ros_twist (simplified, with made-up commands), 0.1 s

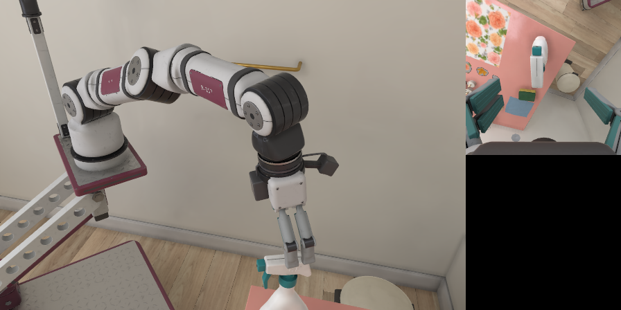R 454 -701 318, 14 -5 -99, 36 93 0, 120. Camera 140 -1052 783, 42 72 -55, 86 -51 0

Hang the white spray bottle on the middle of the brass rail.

twist: {linear: {x: -0.013, y: -0.043, z: -0.079}, angular: {x: -0.04, y: -0.07, z: -0.09}}
gripper: {position: 0.080}
